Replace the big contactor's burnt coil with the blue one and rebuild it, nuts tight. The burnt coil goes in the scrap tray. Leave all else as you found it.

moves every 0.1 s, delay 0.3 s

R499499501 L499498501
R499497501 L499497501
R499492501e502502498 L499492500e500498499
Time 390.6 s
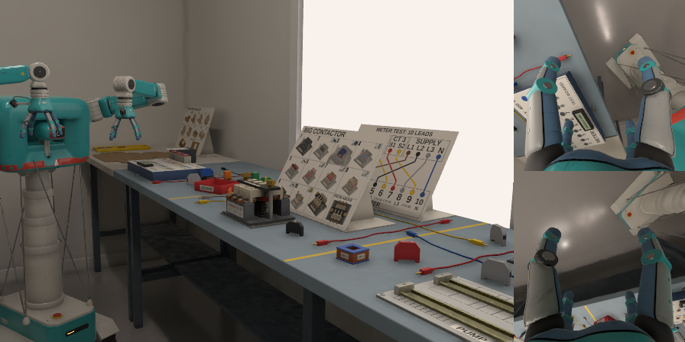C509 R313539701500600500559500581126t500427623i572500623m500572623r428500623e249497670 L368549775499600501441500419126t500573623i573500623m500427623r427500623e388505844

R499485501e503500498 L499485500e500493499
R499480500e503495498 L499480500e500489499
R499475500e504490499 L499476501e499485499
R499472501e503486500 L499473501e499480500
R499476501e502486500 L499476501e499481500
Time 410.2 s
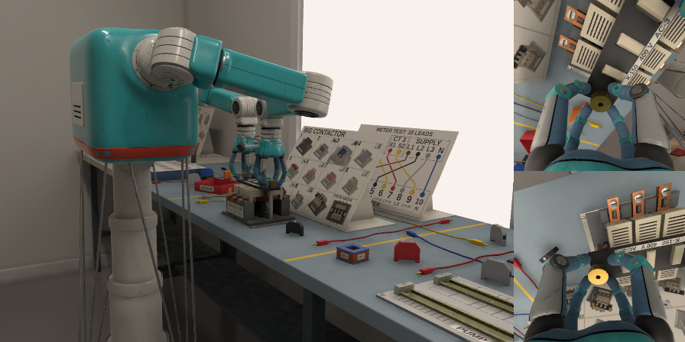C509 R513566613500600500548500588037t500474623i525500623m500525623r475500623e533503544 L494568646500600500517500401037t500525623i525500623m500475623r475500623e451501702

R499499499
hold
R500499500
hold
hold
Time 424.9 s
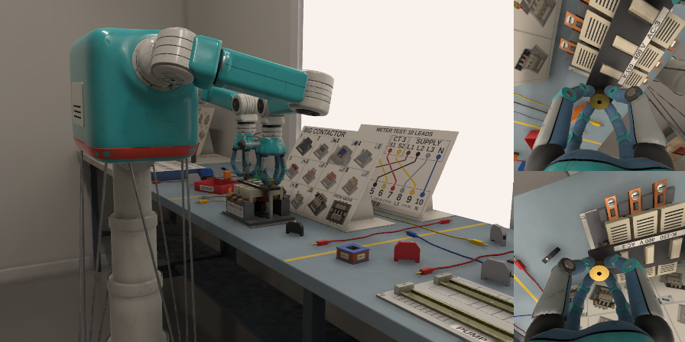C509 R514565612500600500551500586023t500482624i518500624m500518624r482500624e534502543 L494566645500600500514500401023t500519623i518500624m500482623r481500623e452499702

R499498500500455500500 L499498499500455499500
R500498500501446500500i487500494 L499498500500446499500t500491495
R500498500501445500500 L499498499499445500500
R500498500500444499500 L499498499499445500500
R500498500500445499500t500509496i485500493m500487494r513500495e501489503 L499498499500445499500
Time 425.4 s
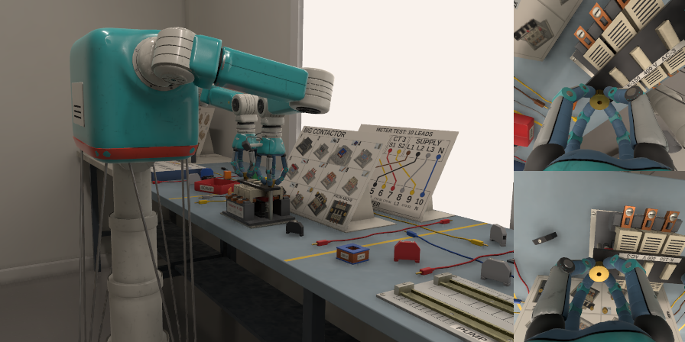C509 R514565612499600500498500600021t500483623i517500623m500517623r482500623e534500543 L494566645500600500564500423021t500518622i517500623m500483623r482500623e451502702

R500498500501445500500t500510495i484500492m500486493r513500494 L499498499500445499500
R500498500501445500500t500511494i482500491m500484492r515500493 L499498499499445500500
R500498500500445500500r515500492 L499498499499445500500
R499498500500444500500 L499498499500444500500
R499498501501444500500 L499498499500444500500
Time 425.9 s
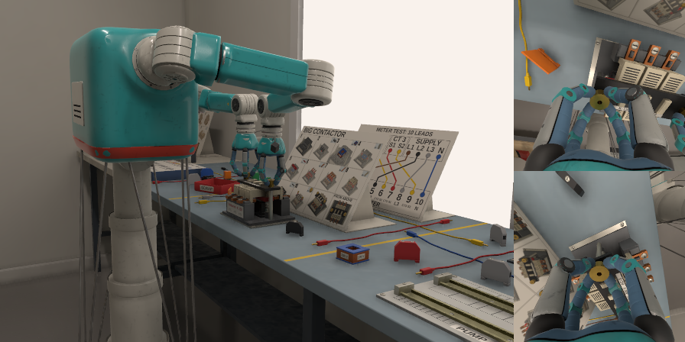C509 R514565612500600500418500558021t500483623i517500623m500517623r482500623e534496544 L494566645500600500600500505021t500518622i517500623m500483623r482500623e449507702

R499498500501445500500 L500498499500445499500
R499498500500445499500 L500498499500445499500
R499498501500445499500 L500498500499445499500
R499498501501444500500e500491504 L500498500499445500500
R499498500501449501500 L500498500500450500500
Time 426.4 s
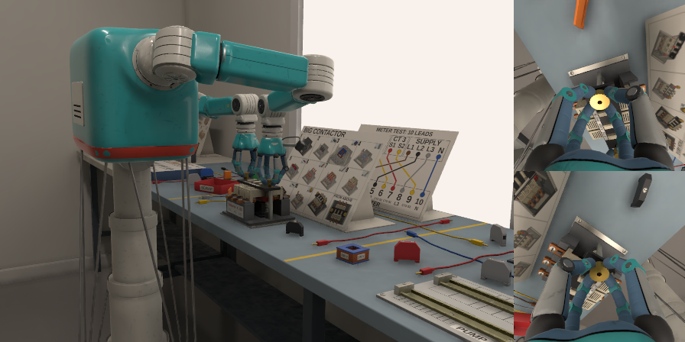C509 R514565612500600500414500450021t500483623i517500623m500517623r483500623e535493545 L494566644500600500536500593021t500518622i517500623m500483623r482500623e447516699

R499498500500470500500 L499499500500470500500
R499498500500490500500 L499499500500489499500
hold
hold
Rt500508497i487500494m501488495r511500495 Lt500493497i489500494m500511495r511500495
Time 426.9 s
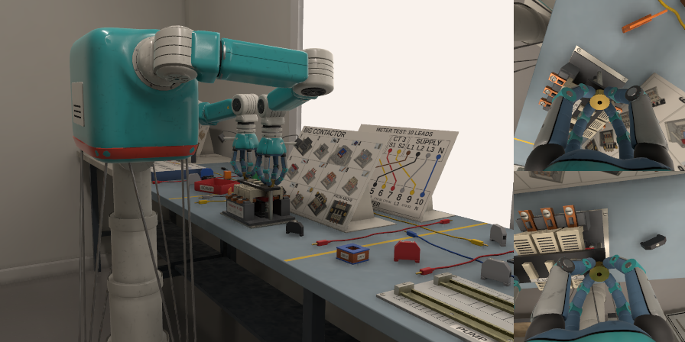C509 R514565612500600500465500406021t500483623i517500623m500517623r482500623e535491546 L494566644500600500469500595021t500518622i517500623m500483623r482500623e445521697

Rt500502499i496500499m500496499r503500499 Lt500498499i497500499m500503499r503500499
Rt500499500i501500500m500501500r499500500 Lt500501500i501500500m500499500r499500500
Rt500498500i502500500m500502500r498500500 Lt500502500i502500500m500498500r498500500
Rt500497500i503500500m500503500r497500500 Lt500503500i503500500m500497500r497500500
Rt500497500r497500500
R499498500t500498500i502500500m500502500r498500500
Ri503500500 Li503500500m500497500r498500500
Rt500499500i502500499 Lt500501500r498500500
Rr499500500
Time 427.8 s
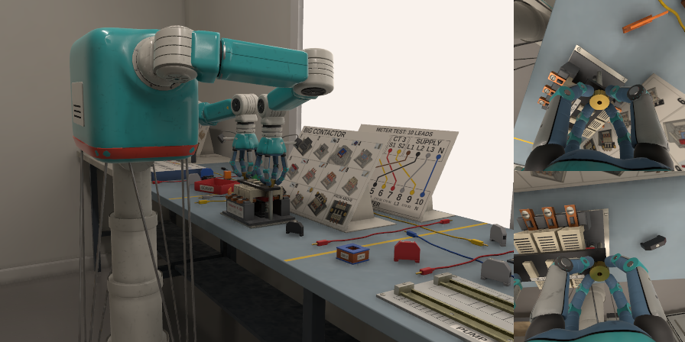C509 R514564613500600500465500406029t500479623i520500624m500521624r478500623e535490546 L494566645500600500469500595029t500522622i521500623m500480623r479500623e445521697

R499499500500505500500t500499500 L500498499500506500500t500501501
R499499500500525500500m500501500 L500498499500526500500m500499500
R500499499500545500500 L499499500501545500500
R500499499500554500500 L499498500501553500500
R499499499500556500500 L499498499501555501500
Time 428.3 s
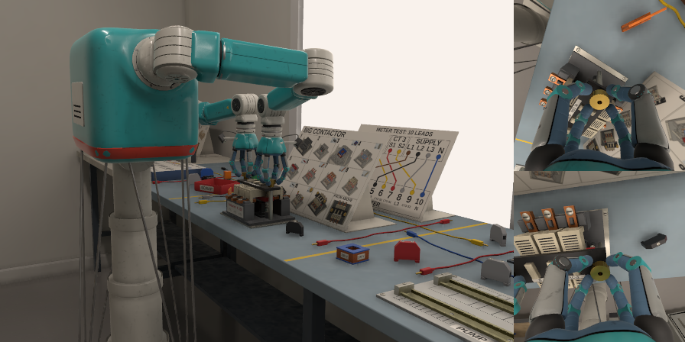C509 R514564613500600500458500409031t500478623i522500623m500522624r478500623e535491546 L495566644500600500477500597032t500523623i523500623m500477623r477500623e445521697

R499499500499556500500 L499498499501556500500
R499498500499555500500e499504501 L499499500500555500500
R499499499500555499500 L499499500500555500500
R499499499500555499500 L499498500500555500500
R499499499500555500500 L499498499501555500500
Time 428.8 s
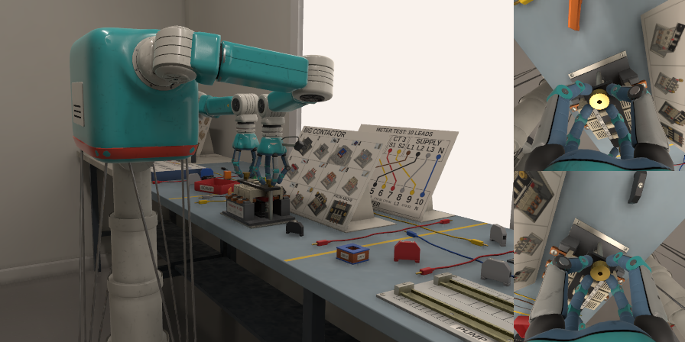C509 R514564613499600500400499498032t500478623i522500623m500523624r477500623e535494545 L494566645500600500577500564033t500523623i523500623m500477623r477500623e448512701

R499498500500555500500e500504498 L499499500501555500500
R499499500500555500500 L500499500501555500500
R499498500500555500500 L499498500501555500500
R499498499500556500500 L499498500500556500500
R499499499500556500500 L500498500500556500500
